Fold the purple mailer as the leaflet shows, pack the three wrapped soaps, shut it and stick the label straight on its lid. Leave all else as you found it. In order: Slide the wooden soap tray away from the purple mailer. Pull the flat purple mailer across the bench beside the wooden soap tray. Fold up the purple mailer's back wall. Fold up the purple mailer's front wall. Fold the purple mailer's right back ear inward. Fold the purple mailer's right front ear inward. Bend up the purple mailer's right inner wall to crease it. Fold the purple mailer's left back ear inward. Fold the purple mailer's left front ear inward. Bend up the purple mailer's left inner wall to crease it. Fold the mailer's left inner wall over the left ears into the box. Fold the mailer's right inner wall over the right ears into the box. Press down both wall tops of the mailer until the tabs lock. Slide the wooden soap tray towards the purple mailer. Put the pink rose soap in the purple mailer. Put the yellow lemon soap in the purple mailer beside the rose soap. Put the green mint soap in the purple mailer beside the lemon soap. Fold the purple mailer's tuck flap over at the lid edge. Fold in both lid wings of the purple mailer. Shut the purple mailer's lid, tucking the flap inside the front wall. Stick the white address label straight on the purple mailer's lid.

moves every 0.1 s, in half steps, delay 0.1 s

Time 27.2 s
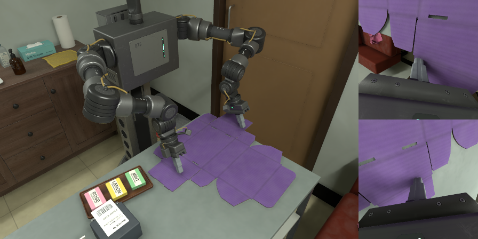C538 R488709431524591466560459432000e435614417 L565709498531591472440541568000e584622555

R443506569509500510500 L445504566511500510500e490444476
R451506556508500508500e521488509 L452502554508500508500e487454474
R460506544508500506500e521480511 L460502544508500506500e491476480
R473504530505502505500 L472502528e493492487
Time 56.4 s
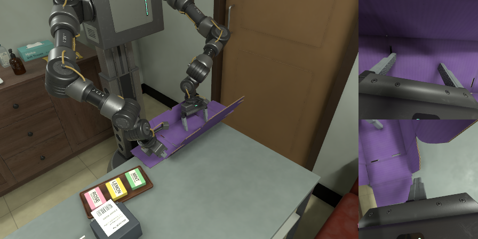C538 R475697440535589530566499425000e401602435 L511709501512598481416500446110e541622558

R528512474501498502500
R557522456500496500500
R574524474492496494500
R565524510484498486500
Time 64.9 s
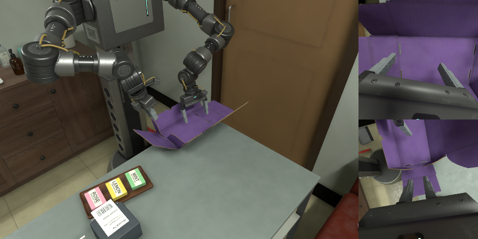C538 R469669469529595512567489427041e401585432 L513697507517596478412504452103e549612558

R580558545496500524500 L523472531498536501460
R572568545502502531500 L525480531498538501460
R558578541503502526500 L527480532496540501460
R538590527500502515500 L527482530496540501460
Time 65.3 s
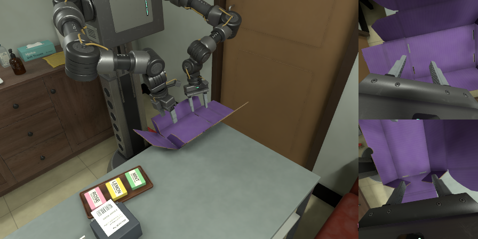C538 R484681478513599509568498427068e429592442 L517691513511596473403504475046e558607569

R522602515497500505500 L528486528496538501461
R514608507497500503500 L531490523496538501500
R509598502496500501500e522556536 L535496522497538503500
R504576499 L540500520497540503500
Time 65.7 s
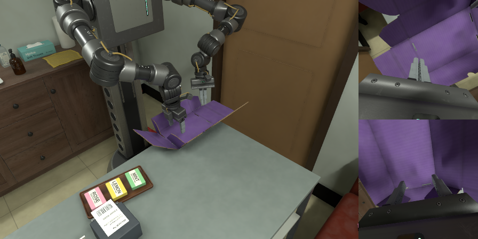C538 R489701481507599508568501427068e436604451 L523689519503595468400503502000e566604584

R502550499 L546504517495540503500
R500532500 L549506512493538504500
R498522499 L550510508493538504500e516486552
R498514499 L553514505493538504500
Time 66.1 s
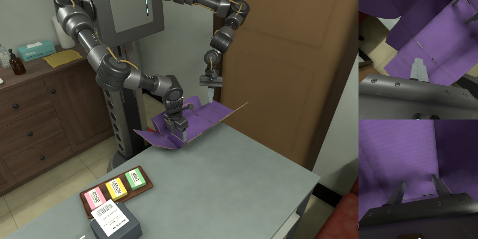C538 R489710481508599507568500427068e437608453 L532689522491593466404501528000e570602596

L556516502493538504500
L553518498495540503500
L552516495495538503500
R498514499500500500500 L553516488493536504500
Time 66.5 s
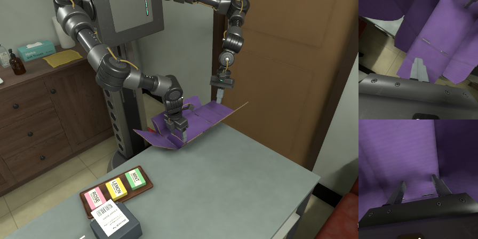C538 R489710481508599507568500427068e437608453 L543693523479592466415501553000e571600600

L557520475493534504500
L561524455495530503500
L553522451499522504500
L534514464501514502500
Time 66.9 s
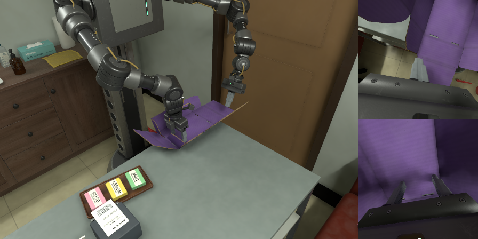C538 R489710481507599507568500427068e437608454 L554697517469589467429501570000e569601590

L516506481500506500500
L507504494
hold
hold
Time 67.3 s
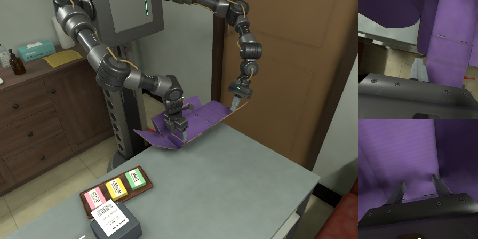C538 R489710481508599507568500427068e437608454 L557698514467589469432500573000e567601586

hold
L525514469500502500500
L544526439
L522530426492502494500
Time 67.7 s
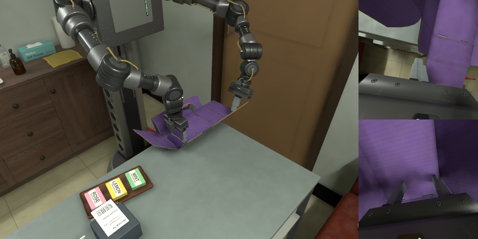C538 R489710481507599507568500427068e437608454 L560699510467589469432501574000e564603578

L484526440483502484500
L460518481477502477500e516514554
L456506520473500474500
L458500538471498475500
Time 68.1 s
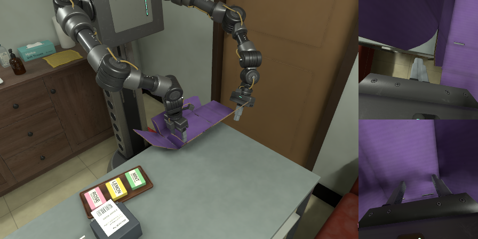C538 R489710481508599507568500427068e437608454 L558704502476588460435516574000e565607583

L460494535469500475500
L454496531471500475500
L443498527473500476500
L420498517478500481500
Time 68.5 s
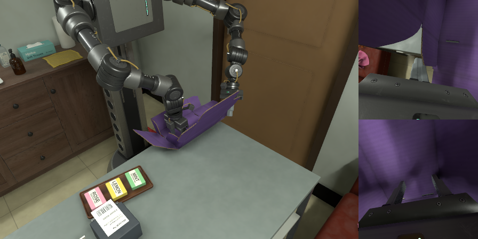C538 R489710481507600507568500427068e438608454 L551701509493581441439543567000e568610603

L400494497485500483500
L395494463496496485500e479536458
L407498437503494489500e472530416
L436504411504494493500e466522395
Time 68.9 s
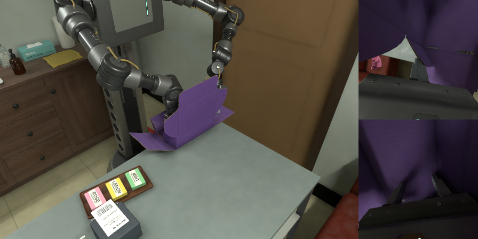C538 R489710481507600507568500427068e437608454 L533698509502576435444555562000e564616598

L469504411503496497500
L498500476504498501500
L516498552507500504500
L531500602511500510500
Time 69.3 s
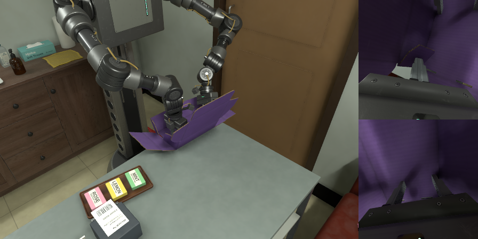C538 R489710481508599507568500427068e437608454 L527699499505578438443553563000e562617591

L533500609512502513500
L526500609512502515500e529466588
L512502610512502513500e523468589
L496502611510502514500e515474589
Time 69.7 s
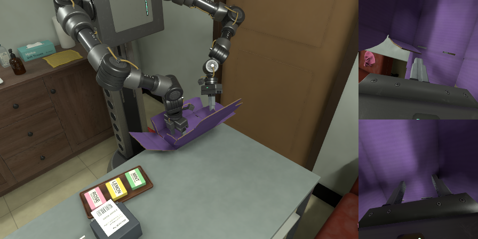C538 R489710481507600507568500427068e437608453 L533698521498583444440543567000e568611609

L483504610508502514500e506480587
L470508605508502514500
L453512599509502512500
L434516588509502512500
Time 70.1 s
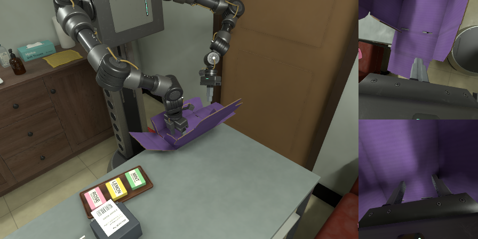C538 R489710481507600507568500427068e437608453 L528699543490585449437534570000e568608626

L424518565506502515500
L422532516500504515500
L433538466495504514500e485548457
L479514435501502510500
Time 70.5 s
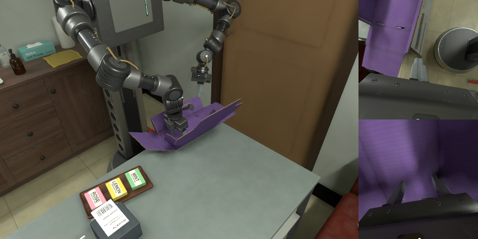C538 R489710481507600507568500427068e437608453 L513704552481585451436527572000e565615627

L525480429510500506500
L538462424519498503500
L522462418528498503500
L490470414532498504500
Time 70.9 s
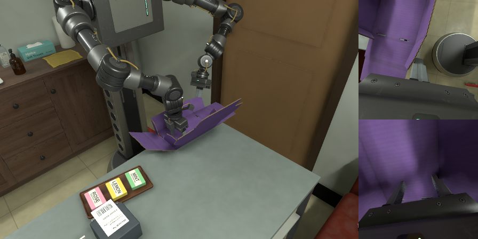C538 R489710481507600507568500427068e437608453 L515701538477588457434518573000e568610608

L462482417532498504500e483476339
L434498437526498504500e468496362
L430510460517500502500e464510400
L476502486504500501500e487502466
